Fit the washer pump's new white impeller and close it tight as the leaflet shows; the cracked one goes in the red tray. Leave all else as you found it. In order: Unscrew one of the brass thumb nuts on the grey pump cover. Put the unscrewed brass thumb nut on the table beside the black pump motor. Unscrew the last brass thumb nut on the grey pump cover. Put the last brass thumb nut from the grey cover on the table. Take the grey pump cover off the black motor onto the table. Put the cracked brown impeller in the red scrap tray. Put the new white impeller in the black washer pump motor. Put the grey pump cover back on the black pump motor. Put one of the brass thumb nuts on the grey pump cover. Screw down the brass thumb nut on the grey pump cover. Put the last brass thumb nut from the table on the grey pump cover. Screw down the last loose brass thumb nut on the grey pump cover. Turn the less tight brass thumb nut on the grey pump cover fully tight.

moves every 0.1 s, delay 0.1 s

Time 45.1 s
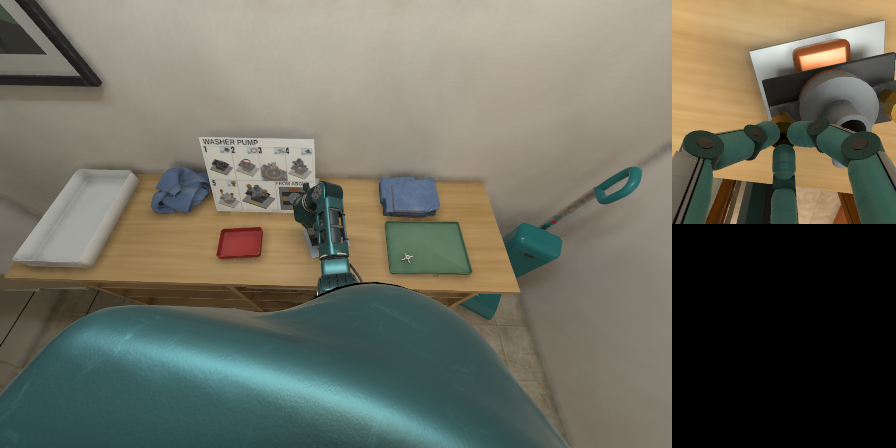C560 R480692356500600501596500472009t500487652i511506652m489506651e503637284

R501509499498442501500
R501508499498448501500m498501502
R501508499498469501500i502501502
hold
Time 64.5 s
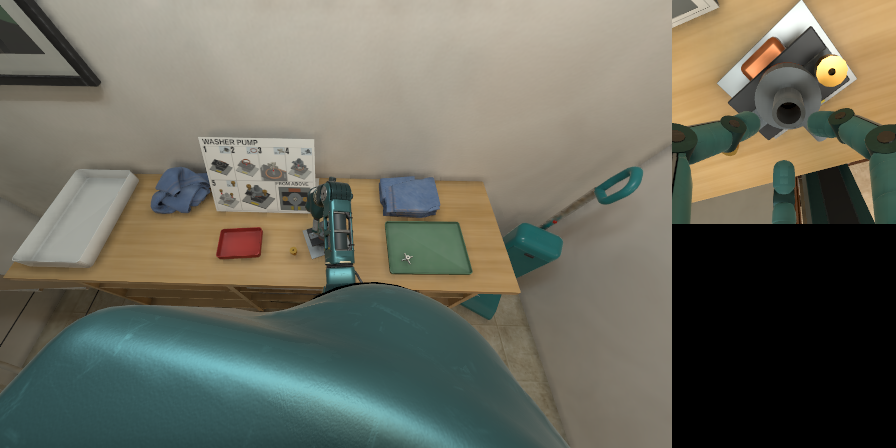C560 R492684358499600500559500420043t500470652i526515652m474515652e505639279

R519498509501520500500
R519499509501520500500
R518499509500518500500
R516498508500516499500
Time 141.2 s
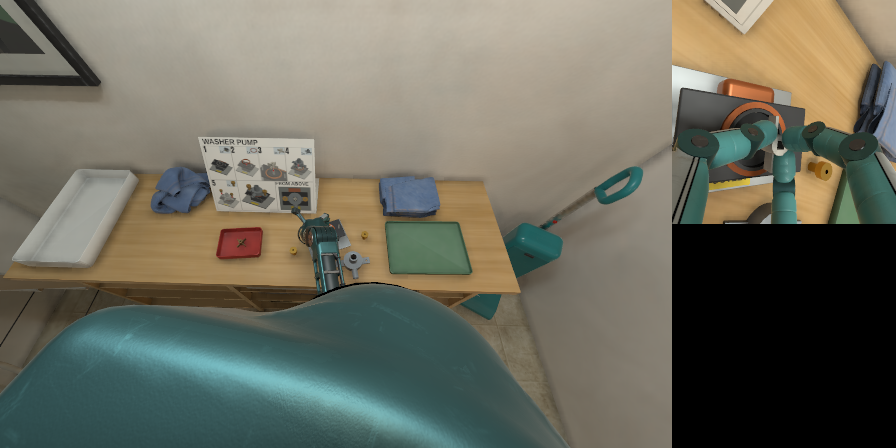C560 R493695360528572563594466497009t500485652i506504648m486508651e504645258

R500506500t499510495i501498500m509488493
R500507500t499509496i501498500m509488494
R500507500t499509496i501498500m509488494
R501507500t499509496i501498500m509488494
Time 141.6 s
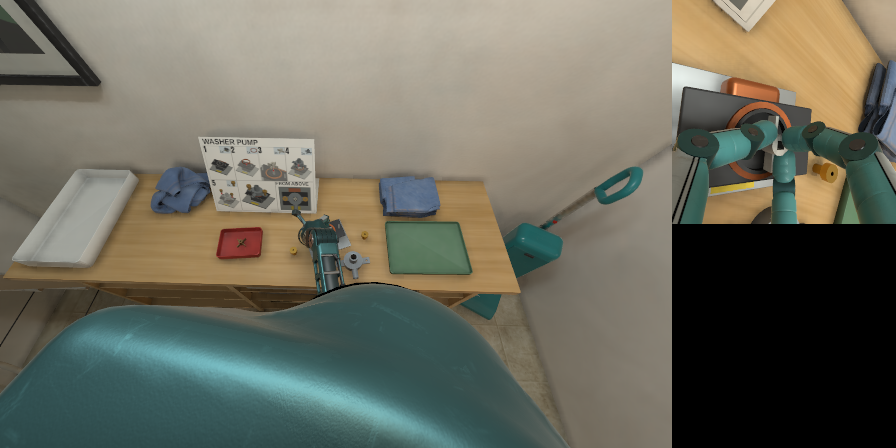C560 R493698360528572563594466497009t500485652i506504648m486508651e504645258

R501506500t499510495i501498500m510488493
R501505500t499510495i501498500m510488493
Rt499509495i501498500m510488493
Rt499509496i501498500m509489494
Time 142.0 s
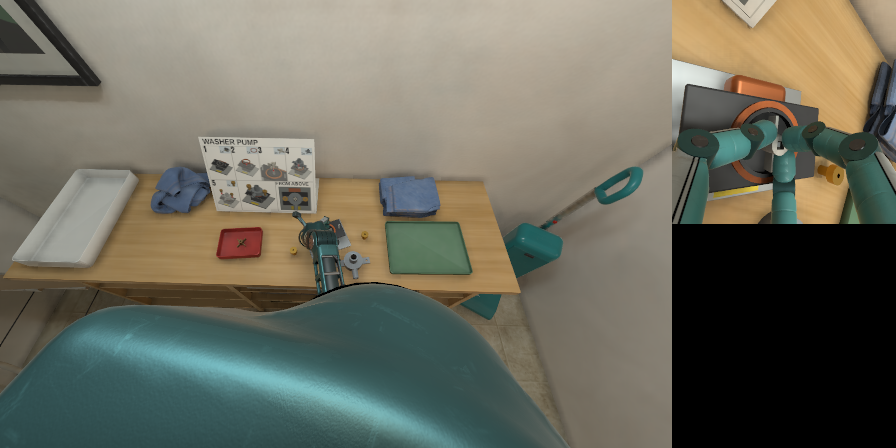C560 R493701360528572563594466497009t500485652i506504648m486508651e504645258

Rt499509496i501498500m509488494
Rt499509496i501498500m510488493
Rt499508496i501498500m509491494
Rt500504499i500499500m504495498
Rt500499500m499500500
Ri501501500
Rt500498500i502501500m499501500
Rt500498500i503502501m498501500
R500502500i503502501
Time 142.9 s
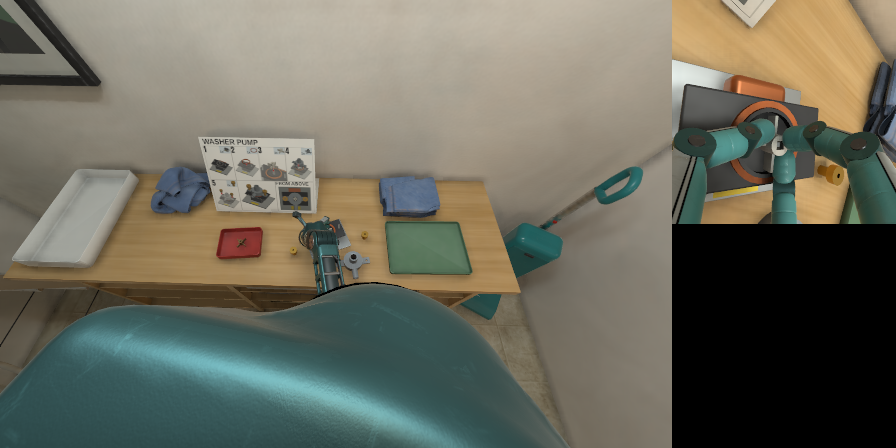C560 R493701360528572563594466497013t500483652i507504648m485509652e504645258

Rt500498500i502501500
hold
Rt500497500
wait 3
R500499501t500497501
R500496502
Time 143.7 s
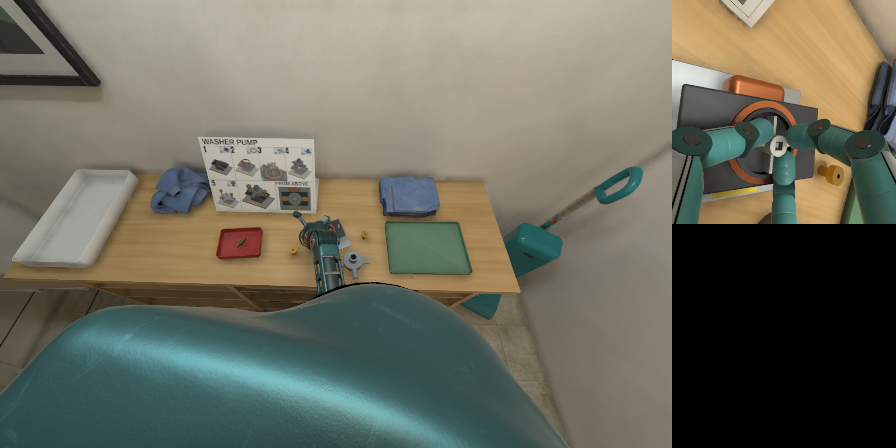C560 R493701360528572563594466497016t500481651i510506648m483510652e504645259

R500487502
R501480501499501501500t500501500i504502502
R503483498496505504500t500501500i506503503m499500500
R506488495493510507500i507504503
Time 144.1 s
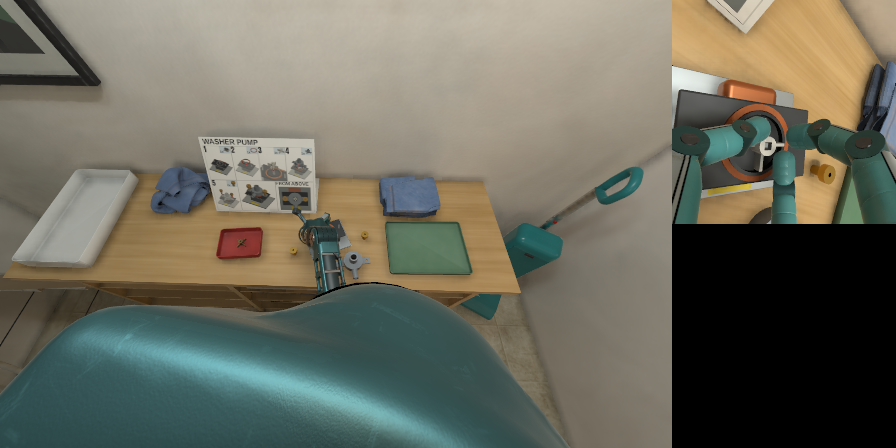C560 R493697361528572563594466497018t500479652i510506648m483510652e504645259

R509493492491512509500m499501501
R513496488490512510500
R516499485490512510500t500499501i502501501
R519501482491512509500
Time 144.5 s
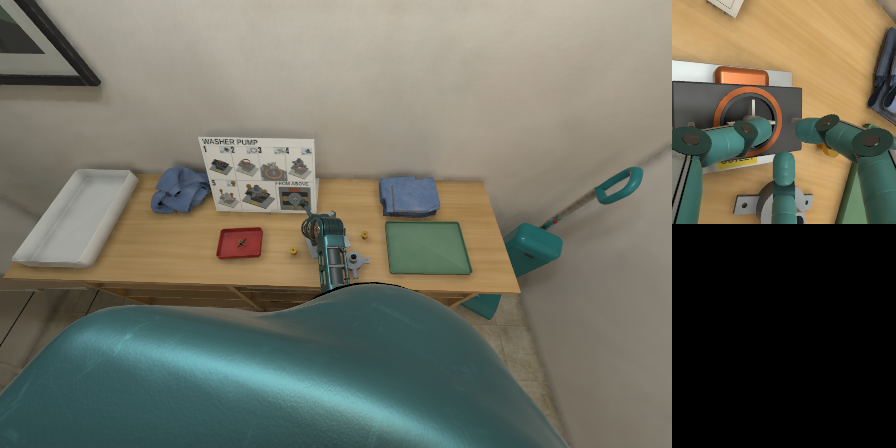C560 R497693357527583549596478485023t500480652i517510652m482510652e505645260

R519502482491512509500
R517503483490512509500
R517503485490513509500
R517503486490513509500
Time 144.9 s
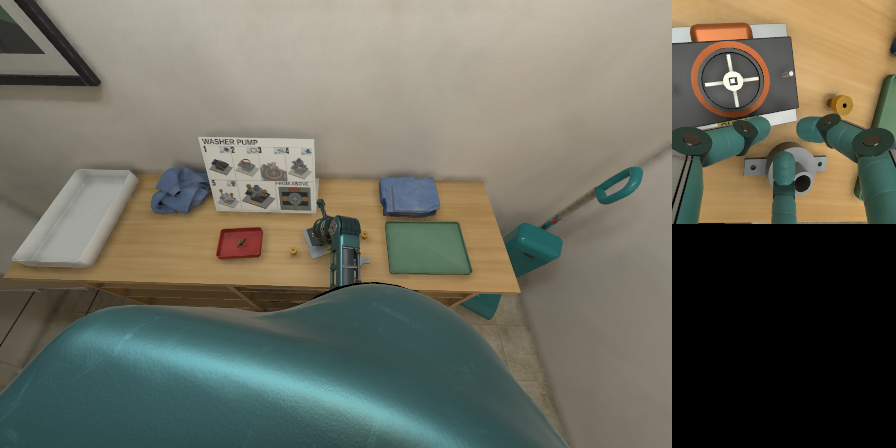C560 R504694349522592532595488471025t500479653i518510652m482510653e507645260

R517503485490512509500
R517503485491512509500
R517503484491512509500
R516503484491512509500
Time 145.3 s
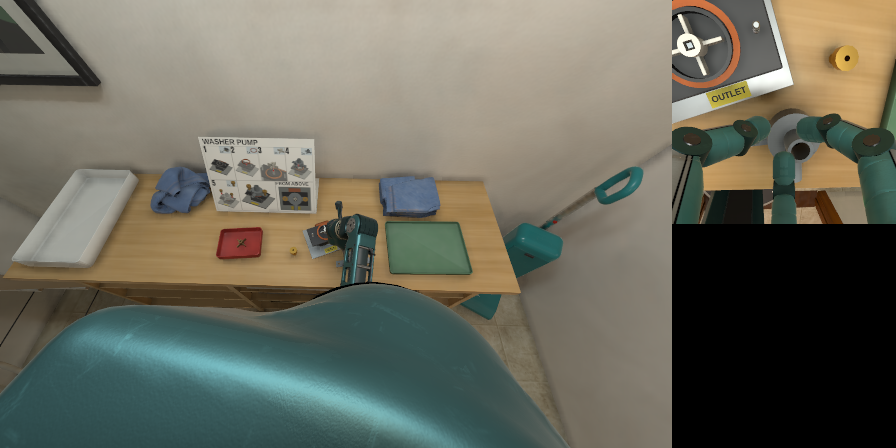C560 R511695342513598516589496454025t500479653i518510652m482510653e509645260

R515503486491511509500
R513503489492509507500
R508501494495505504500
hold
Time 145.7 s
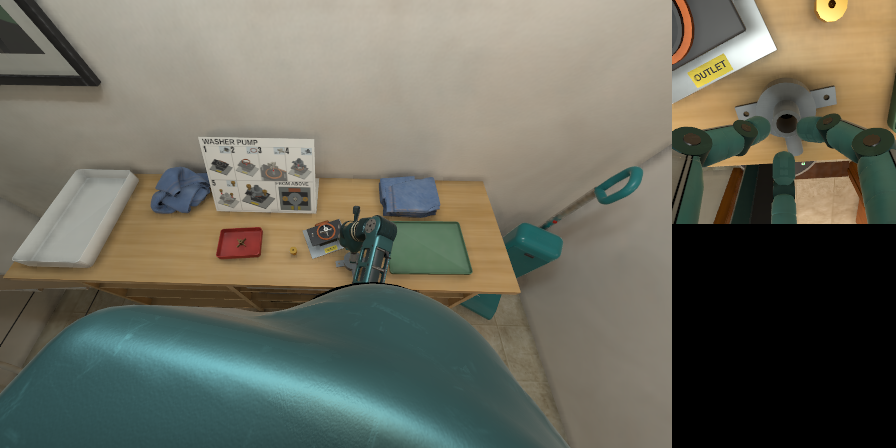C560 R517696335501600502581500441025t500479653i518510652m482510653e512645261

hold
hold
R499510499t500495500i505503500m495503500
R498520498t500490500i510506500m490506500
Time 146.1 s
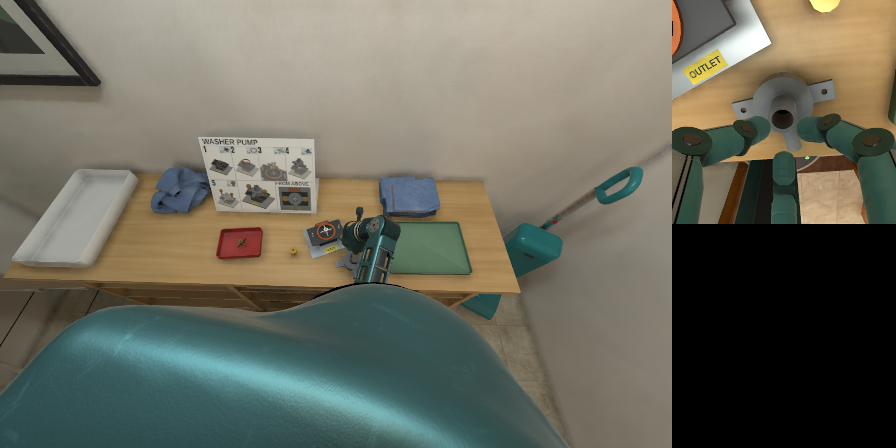C560 R518696335500600500580500440025t500479653i518510652m482510653e512644261

R498525498t500490500
R499524499i507504500
R500519500
R500513500
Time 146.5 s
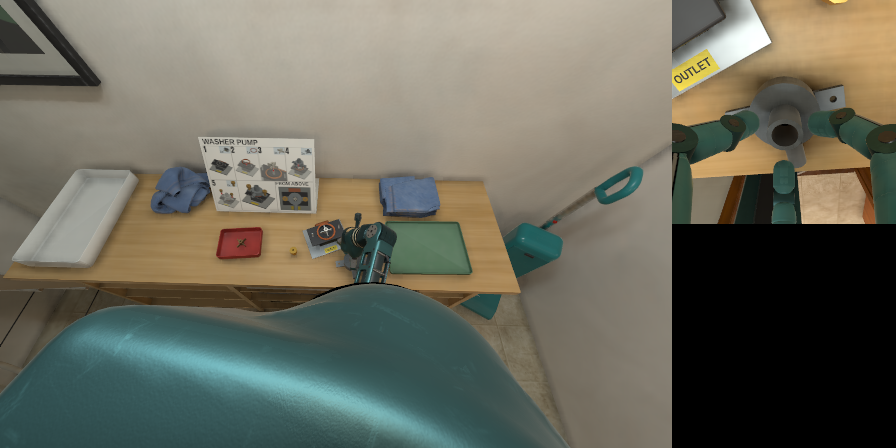C560 R517706334500600500580500440046t500469653i527515652m473516653e512645261

R500506500
R500502500
hold
hold
Rt500504500i498499500m503498500
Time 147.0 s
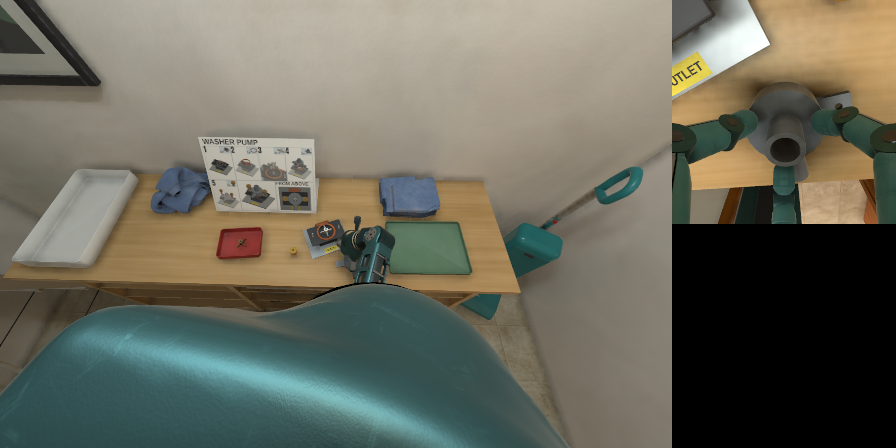C560 R517709334500600500580500440048t500468653i528516652m472516653e512645261

Rt500509500i493496500m508496500
Rt500513500i490494500m511494500
Rt500512500i490494500m511494500
Rt500506500i491495500m505497500
Rt500502499i499499499m502499499
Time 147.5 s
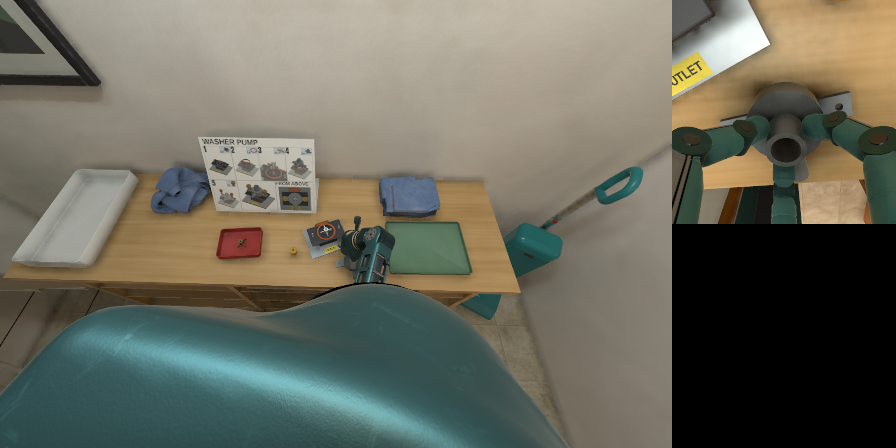C560 R517709334500600500580500440027t500480653i520512653m481511653e512645261

Rt500508496i492495495m509495495
Rt500514493i484491491m516491491
Rt500517491i479488488m520488488
R500497500
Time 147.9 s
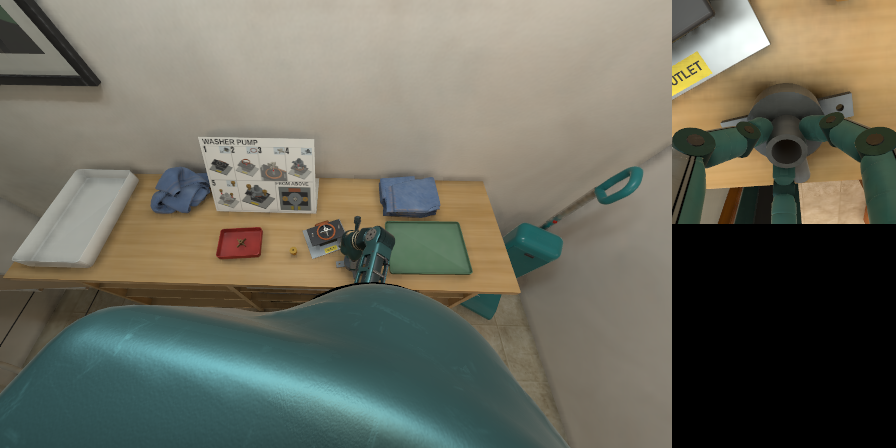C560 R517709334500600500580500440024t500481652i519511652m483510652e512645261

R500493500t500511495i486492493m514492493
R500489500
R500487500
R500484500t500512494i485491492m515492492
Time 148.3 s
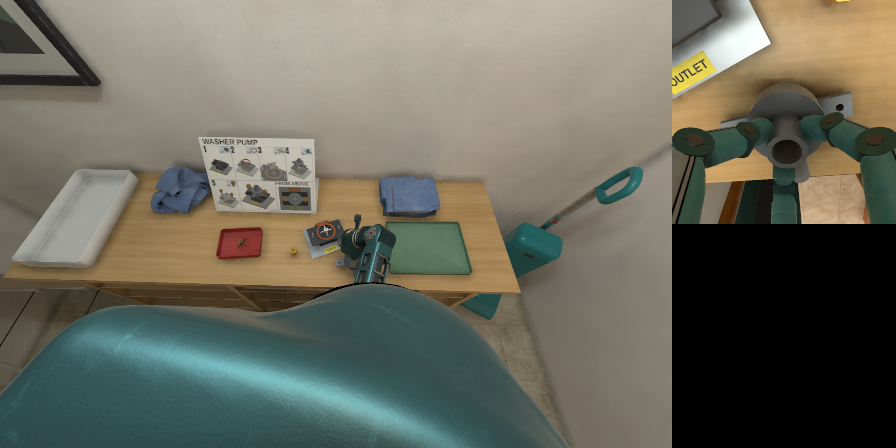C560 R517706334500600500580500440024t500481652i519511652m483510652e512645260

R500483500t500514494i483490491m517491491
R500489500t500515493i481489490m519489490
Rt500516492i480488489m519489489
hold
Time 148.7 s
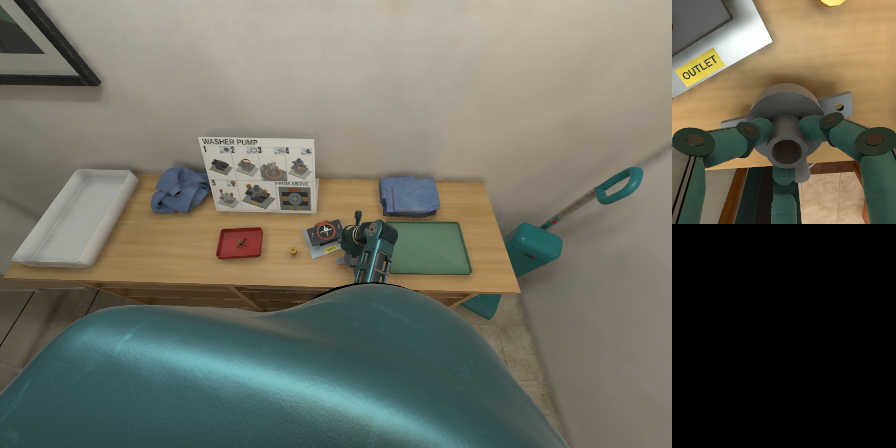C560 R517701334500600500580500440023t500481652i519511652m483510652e512645260

hold
R500490500500499499500
R499480501500498499500
R494473507500496500500
R487471514500494500500
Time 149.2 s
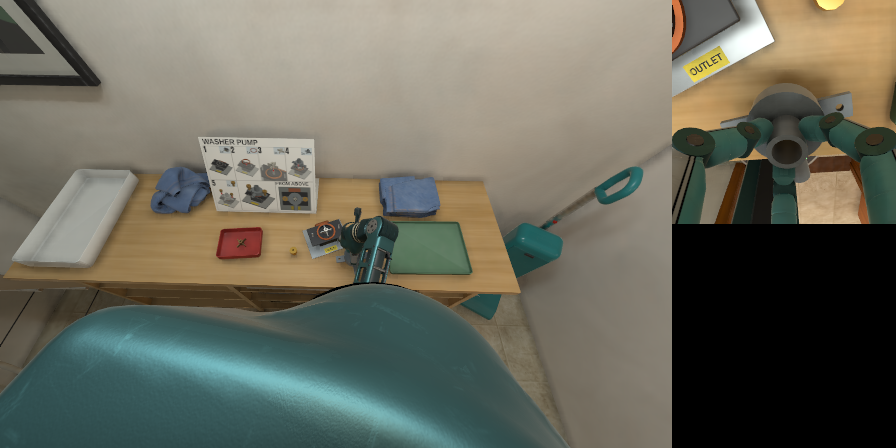C560 R517697334501600500581500441023t500482652i519511652m483510652e512645261

R477475523499493500500
R470483530499492500500
R466490534500493500500
R467494534500494501500
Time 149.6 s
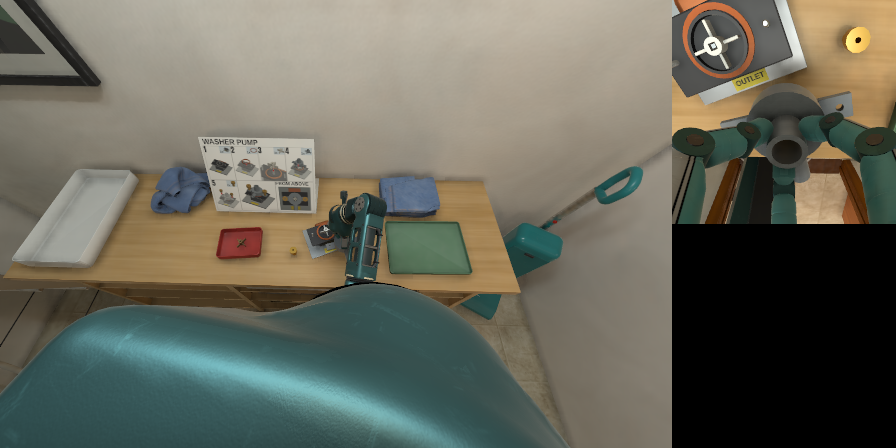C560 R506686345501600500587499451023t500482652i519511652m483510652e511642271

R471496529500494501500
R476497524501495500500
R481498518501496500500
R486498513
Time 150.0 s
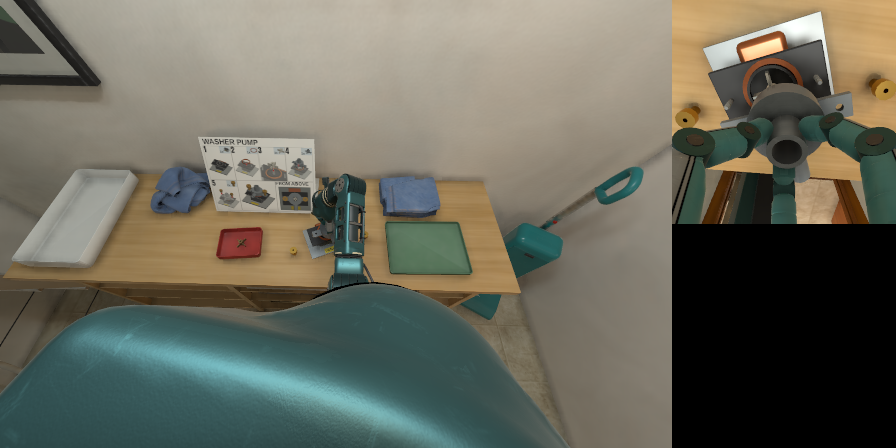C560 R495685357501600500591499458023t500482652i519511652m483510652e508637283

R493499507
hold
hold
hold
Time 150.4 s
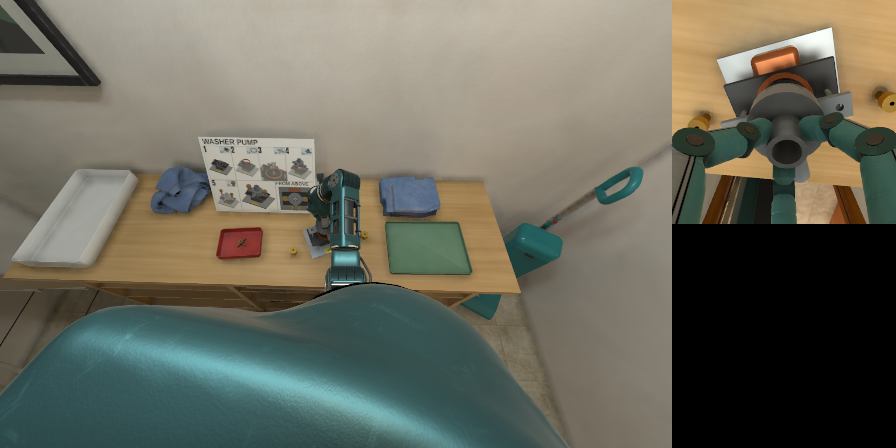C560 R492685360501600500591499459023t500482652i519511652m483510652e507635287

R500500500500499500500
hold
R500503500
R500507500
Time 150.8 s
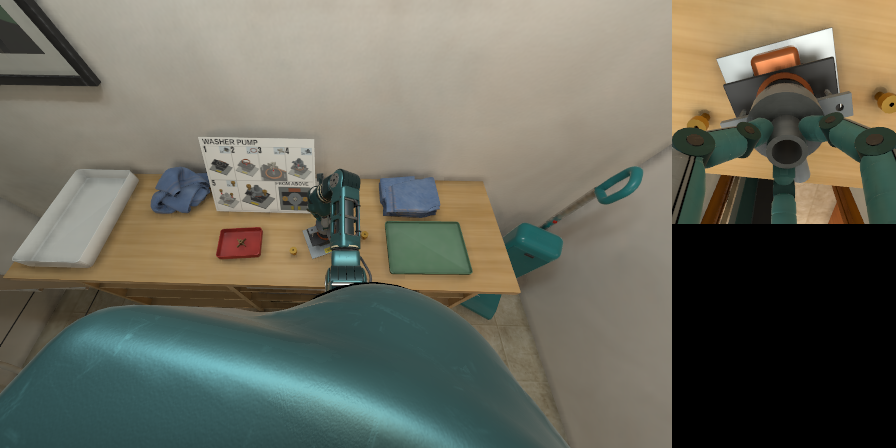C560 R492685360501600500592499460023t500482652i519511652m483510652e507635287

R500509500500500501500
R500508499
R500507499
R500507500
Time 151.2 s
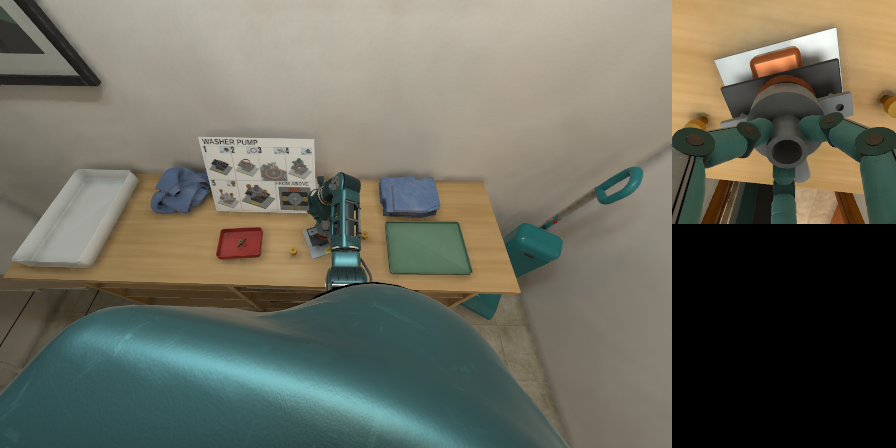C560 R492688360500600500592500460023t500482652i519511652m483510652e507635287

R500506500
R500505500
R500506500
R500507500
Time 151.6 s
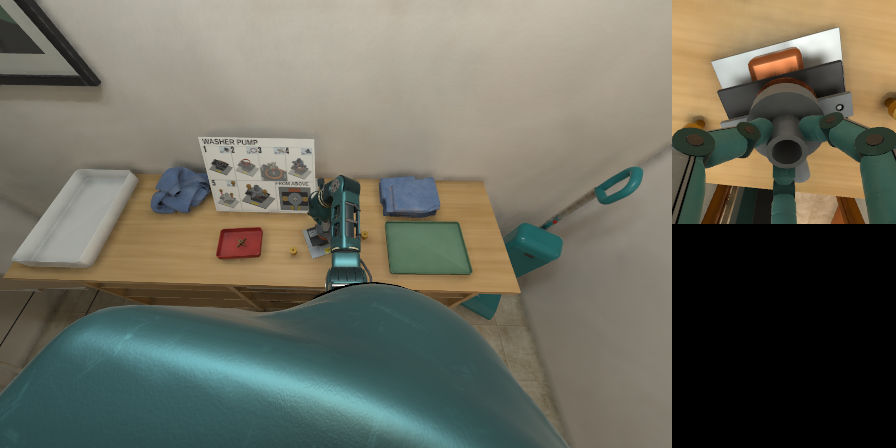C560 R492691360500600500592500460023t500482652i519511652m483510652e507635286

R500506500
R500505500
R500505500
R500504500
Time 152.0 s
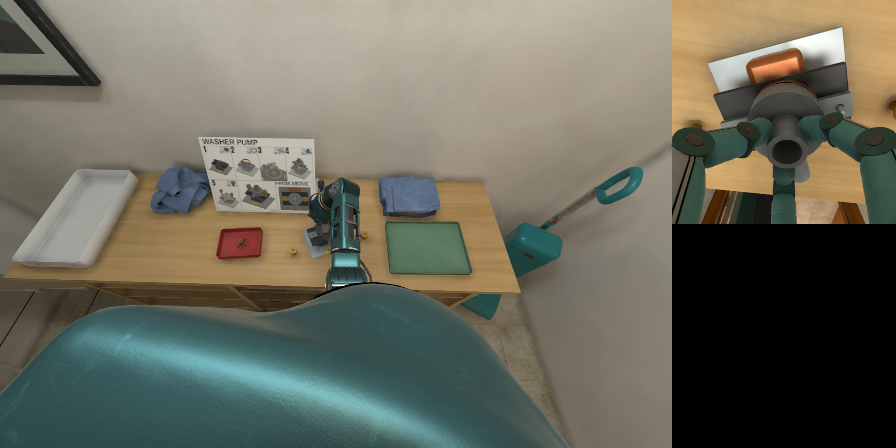C560 R492694360500600500592500460023t500482652i519511652m483510652e507635286

R500502500
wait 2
Rt500508497i489493495m510495495
Rt500499500i499500500m501500500
Ri501500500m499500500
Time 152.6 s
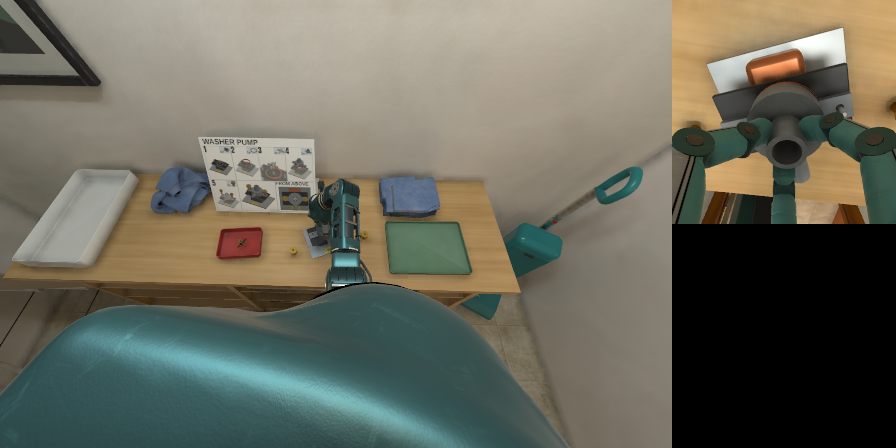C560 R492695360500600500592500460026t500480652i520511652m482510652e507635287

Rt500499500i501501500m499501500
Rt500498500i502501500m498501500
Rt500498500i502501500m498501500
Rt500490500i508505500m492504500
Rt500489500m491505500
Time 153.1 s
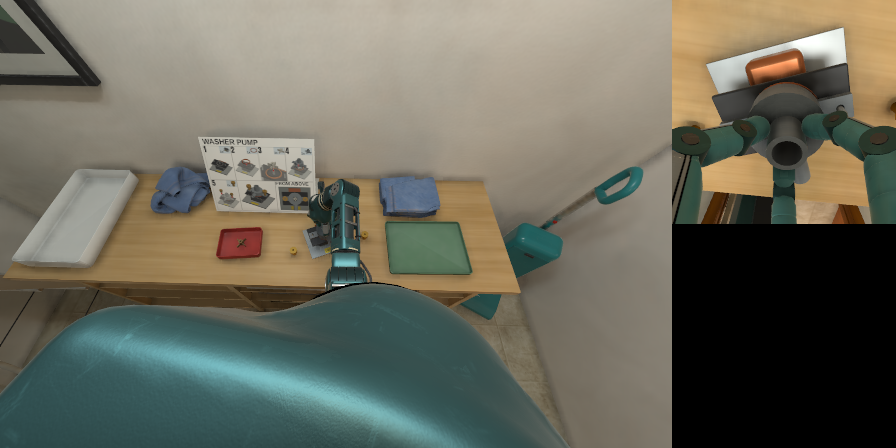C560 R492695360500600500592500460031t500478652i522513652m480511652e507635286

Ri505503500
hold
hold
hold
hold
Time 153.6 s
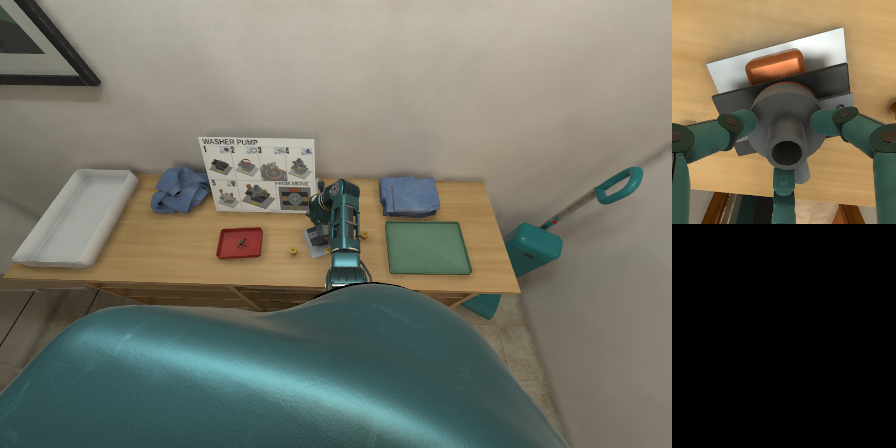C560 R492695360500600500592500460049t500467652i528516652m472516652e507635286

hold
R500489500
R502477500
R511471500500502500500
R523474500500505500500
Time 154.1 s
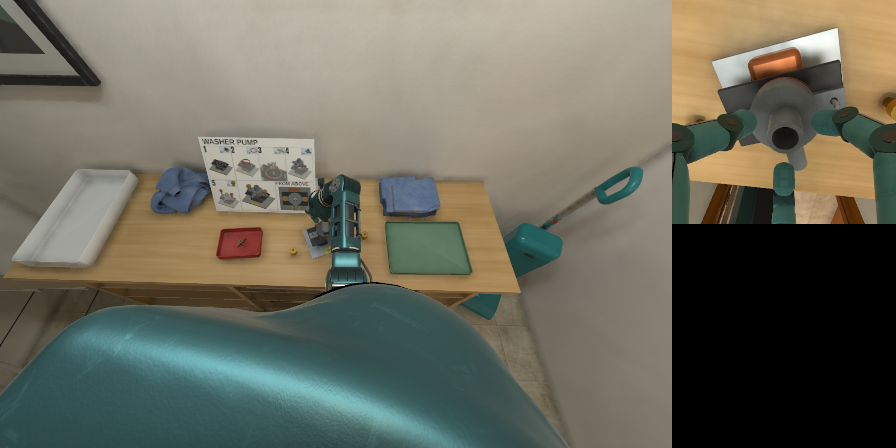C560 R493689360500600500591500460049t500467652i528516652m472516652e507635286

R537492501499507500500
R547513501499508500500
R550525501500507500500
R547528501500506500500
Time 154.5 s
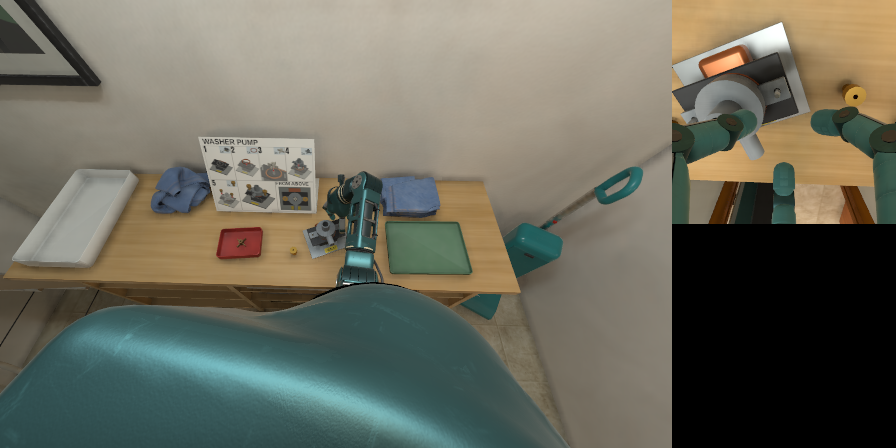C560 R507687360500600500587500452049t500467652i528516652m472516652e513635287

R541526501500506500500
R535523501500506499500
R527518501501504499500
R519513500501503499500
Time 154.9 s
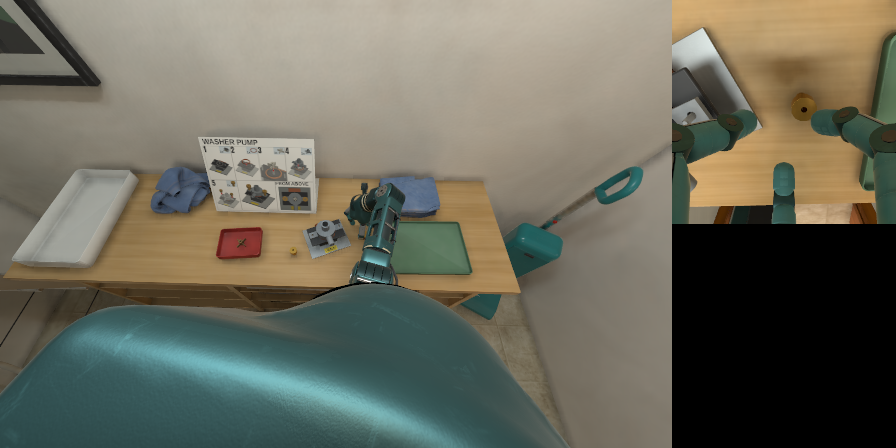C560 R526699360500600500582500443049t500467652i528516652m472516652e520633288

R510506500
hold
R500500501500500500500
R499500500
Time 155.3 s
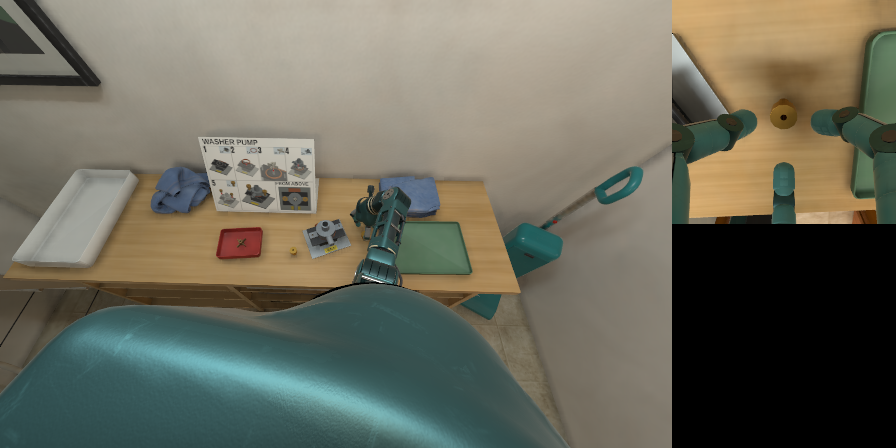C560 R530701360500600500581500442049t500467652i528516652m472516652e522632289

R499501500t500502500i498499500m502499500
R499509499t500505499i495497499m506497499
R500518499t500502500i498499500m502499500
R500522499t500505499i494496498m506496498
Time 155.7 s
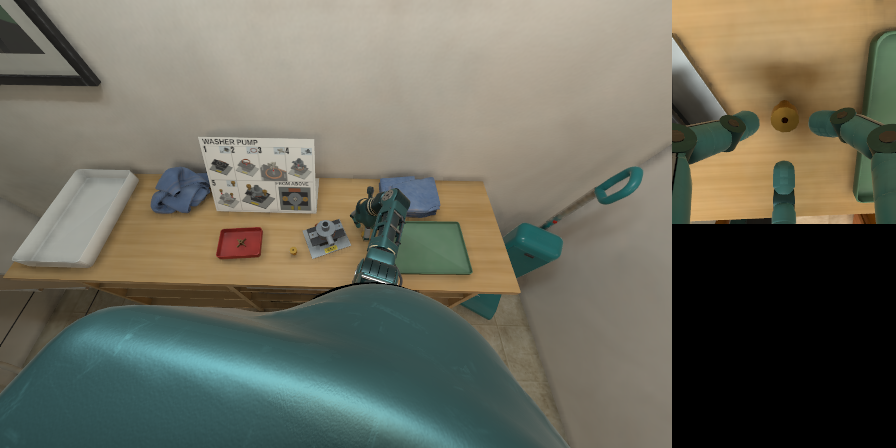C560 R530704360500600500581500442043t500470652i526515652m475515652e522632289

R500522500t500499500i501501500m499501500
R500517500
R500511500i503502501m497502501
R500506499
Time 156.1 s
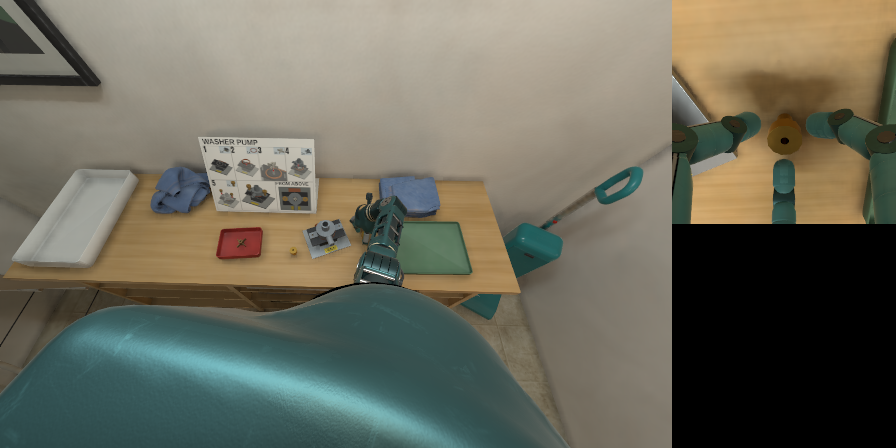C560 R530712360500600500581500442042t500470652i525515652m475514652e524629292

hold
hold
Rt500502500i498499500m502499500
Rt500507500i493496500m507496500
Rt500511500i490494500m510494500
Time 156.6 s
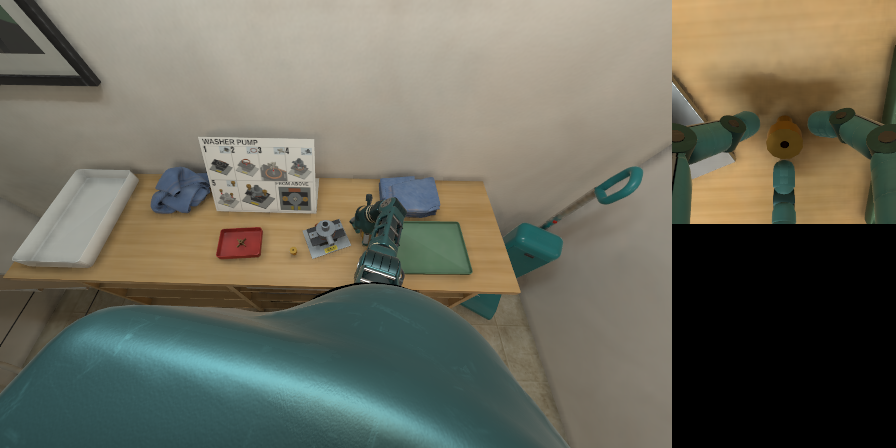C560 R530713360500600500581500442043t500470652i526515652m474515652e524629292

Rt500511500i490494500m510494500
Rt500502500i497498499m504498499
Rt500505498i492495496m507496496
Rt500509495i487492492m511494493
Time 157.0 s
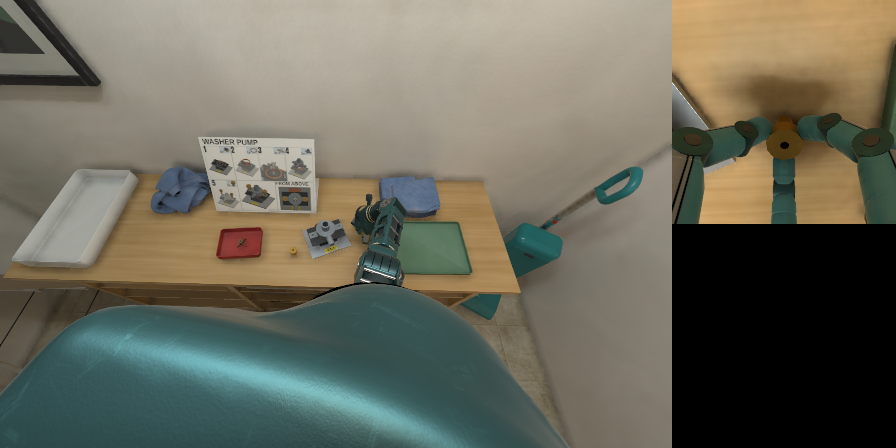C560 R530713360500600500581500442025t500479653i518511653m483510653e524629292

Ri488493493
R500499500i489493494
R500494501m509495495
R500488501
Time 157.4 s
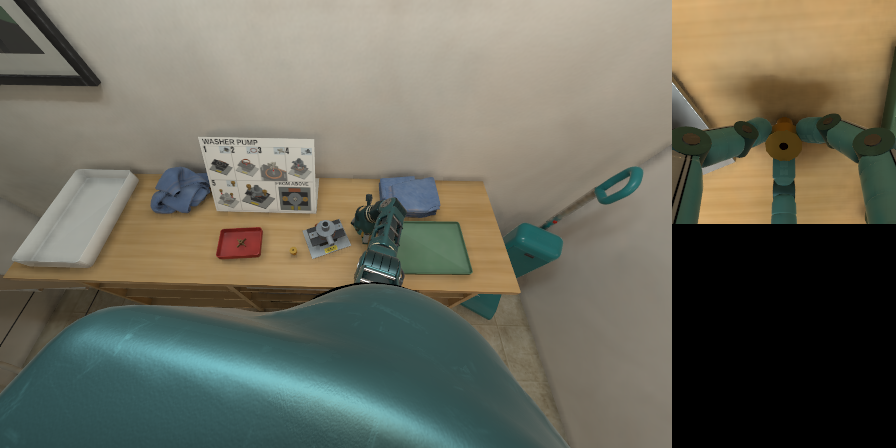C560 R530713360500600500581500442022t500480652i517510651m484509651e524629292

R500485500
R499485499
R500490500t500509496i488492494m511493495
R500496500t500511494i486491492m513492493
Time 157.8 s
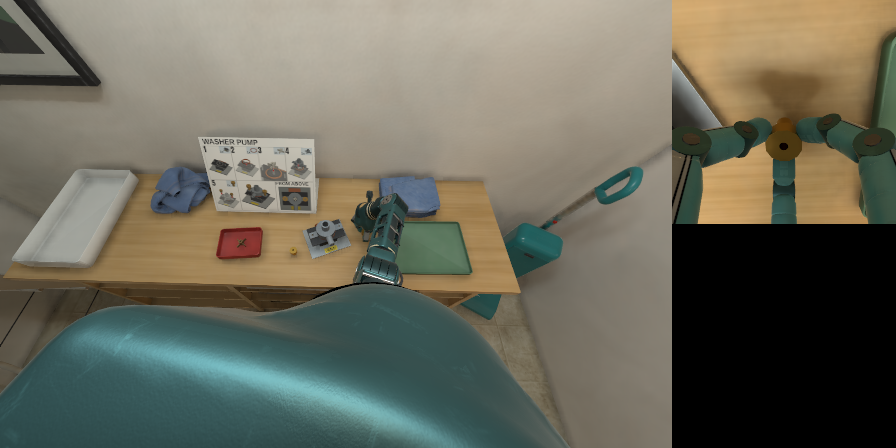C560 R529707360500600500581500442022t500480651i517510651m484509651e523631290

Rt500512494i484490491m515491492
Ri484490491
R499499500i484490491m514491492
R493493501500498500500i484490491
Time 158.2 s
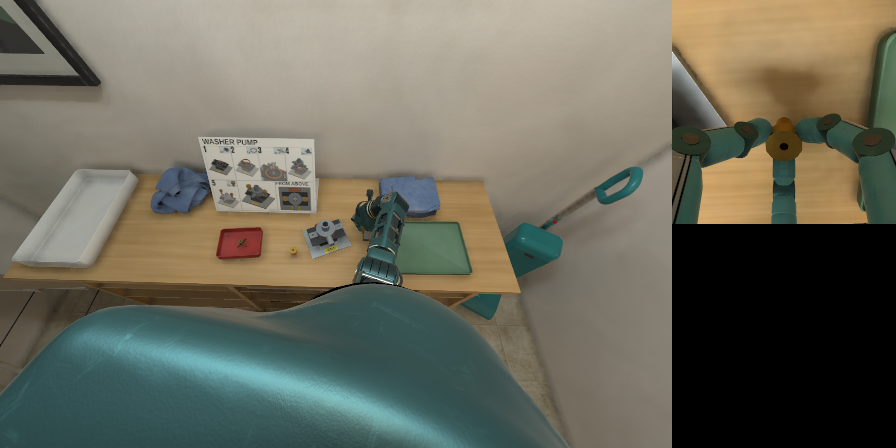C560 R529706360500600500581500442022t500481651i517510651m484509651e523631289

R486486502500496500500
R479478503500494500500
R474472504500492500500
R469469505500492500500
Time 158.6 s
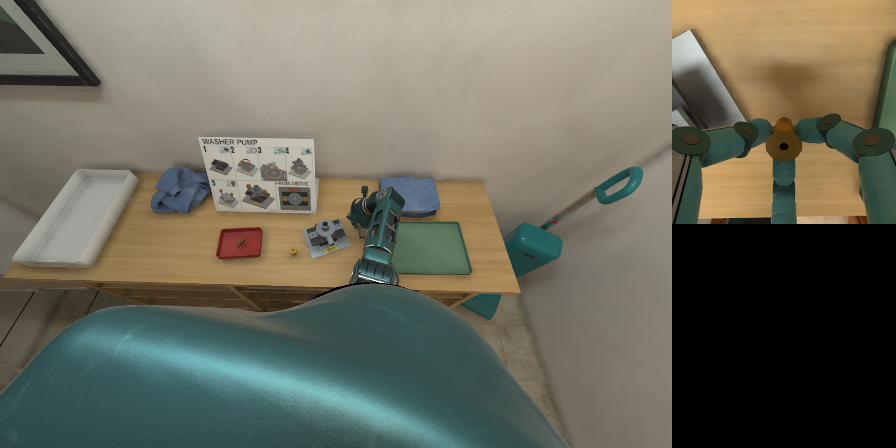C560 R524701361500600500584500446022t500481651i517510651m484509651e520632289

R466471505499491500500
R467477505499491500500
R471484505500492500500
R479495504500494501500
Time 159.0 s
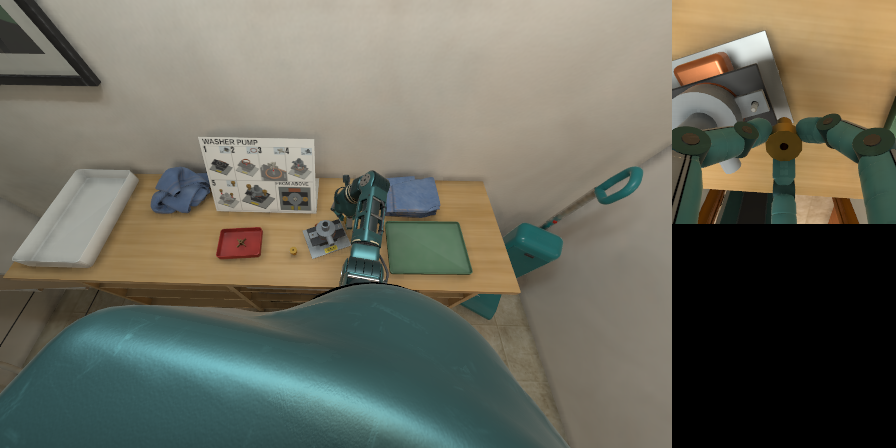C560 R511689363501600500590499457022t500481651i517510651m484509651e515632291

R488504502500495501500i484489491
R495505501i484489491
Ri484489491
Ri485489491
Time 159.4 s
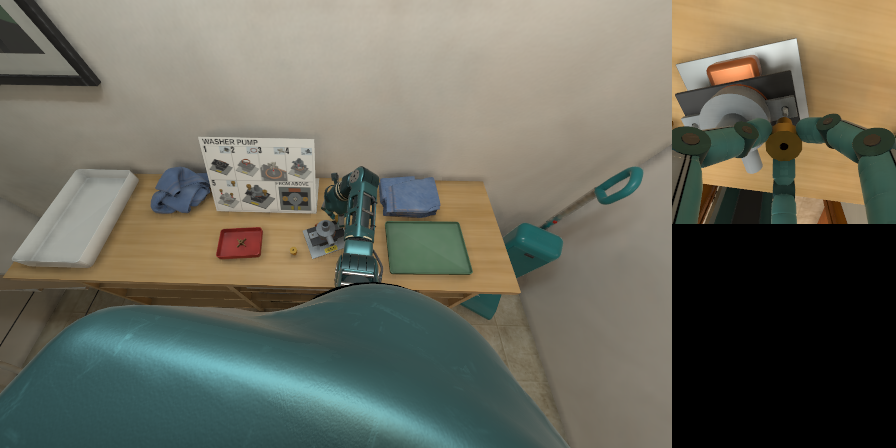C560 R504689364500600500593500464022t500480651i517510651m484509651e513631292

Rt500512494i485489491
Ri485489491
R501503499500499500500i485489491
R501506499i485489491m514491493
R501508500i485489491m514491493
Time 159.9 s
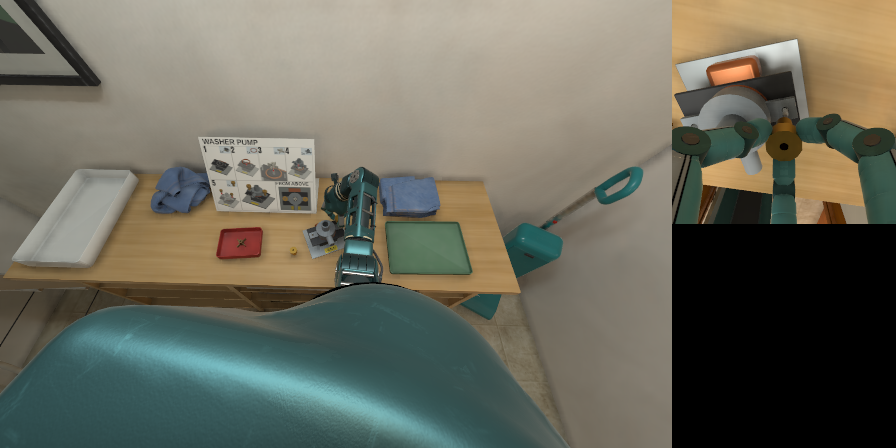C560 R504690364500600500594500465022t500481651i517510651m484509651e513631292

R501508500i485489491m514491493
R501506500i485489491m514491492
R500505500i485489491m514491492
R500505500i485489491m514491492
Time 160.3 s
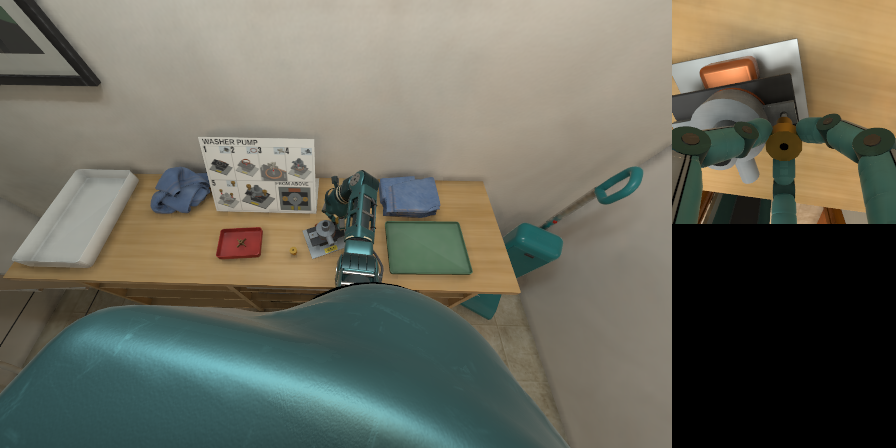C560 R505693364500600500594500465022t500481651i517510651m484509651e513631292

R500506500i485489491m514491492
R500505500i485489491m514491492
R500504500500504500500i485489491m514491492
R500503500500523499500i485489491m514491492
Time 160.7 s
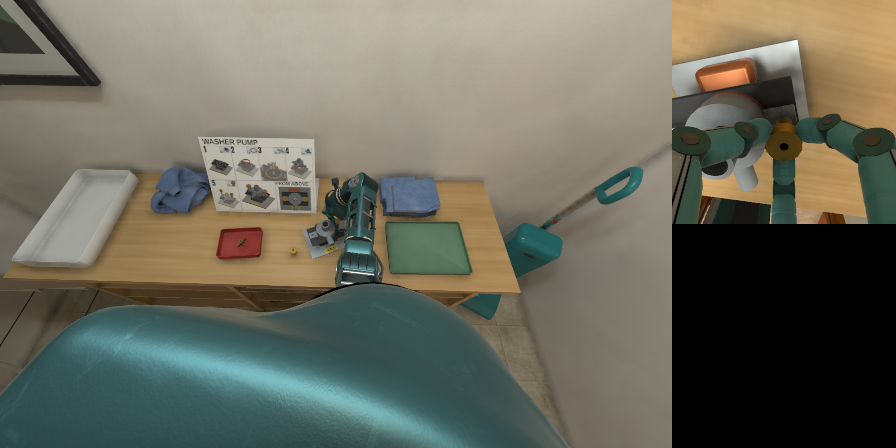C560 R505695364500600500593500464022t500481651i517510651m484509651e513631293

R500501499500543499500i485489491m514491492
R500501499501553500500i485489491m514491492
R500501500501552500500i485489491m514491492
R500500500501533500500i485489491m513491492
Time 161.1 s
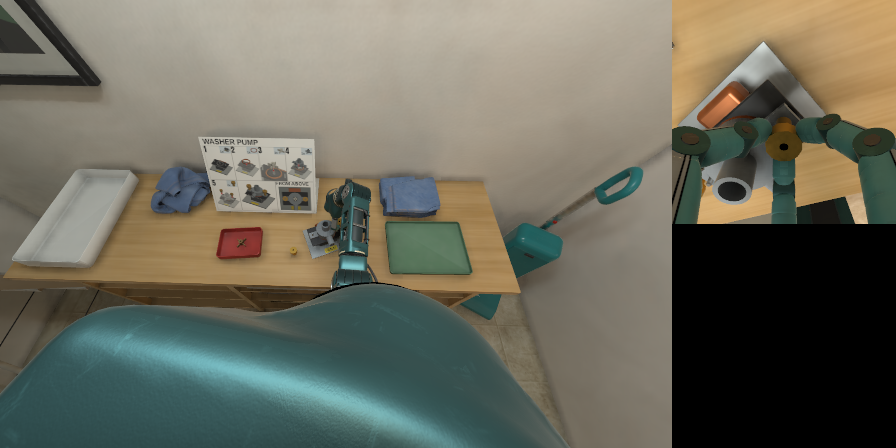C560 R505696364500600500556500417022t500480651i517510651m484509651e510636285

R500500500501513500500i485489491m513491492
Ri485489491m513491492
Ri485488491m513491492
Rt500509496i489491494m510493495
Rt500503498i496497498m504498498
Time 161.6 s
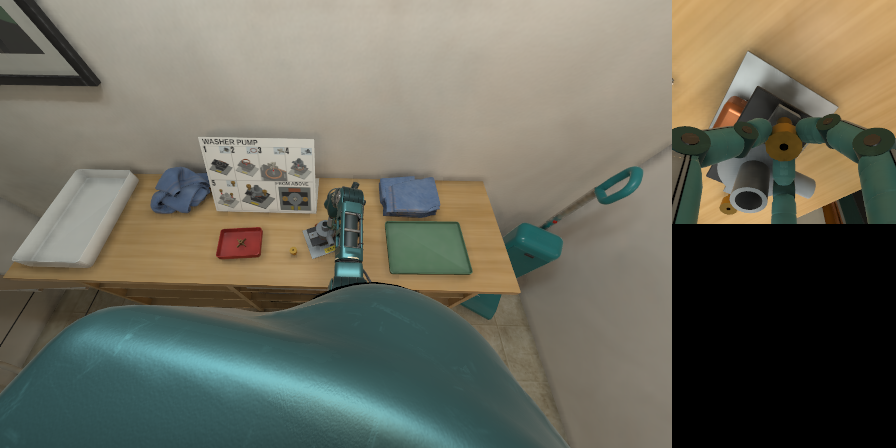C560 R505696364500600500538500407022t500480651i517510651m484509651e508638282

Rt500499500i501500500m499500500
Rt500499500
R501501500t500498500i501501500m499501500
Rt500498500i502501500m498501500
Rt500497500i503502500m497502500
R500500500i502501500
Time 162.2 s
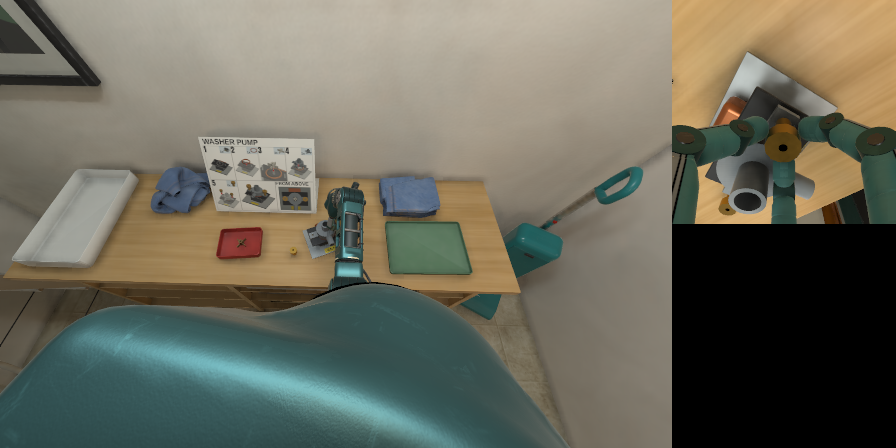C560 R505696364500600500538500408028t500477651i519511652m482511651e508638282

Ri502501500m497502500
Rt500498501i502501501m497502501
R500499500t500498501i502501501
R500495500t500498501i502501501m498501501
R500490500499500500500
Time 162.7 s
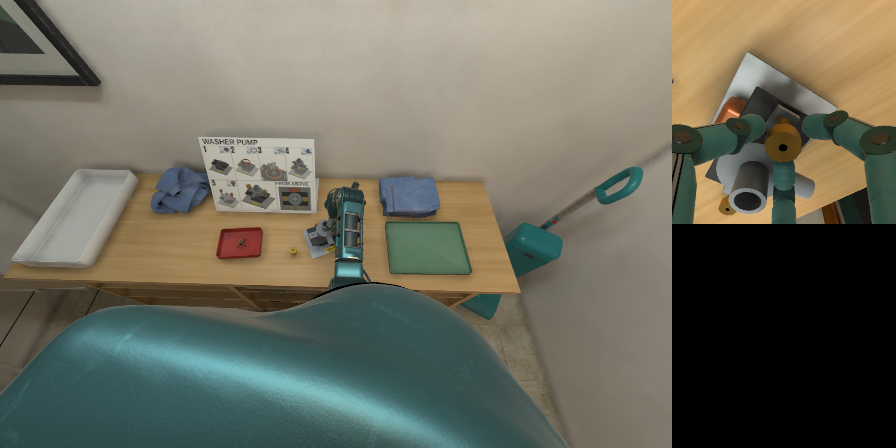C560 R505696364500600500538500408035t500474652i522513652m478513652e508638282

R500484500
R500480500t500499500
R500486499
hold
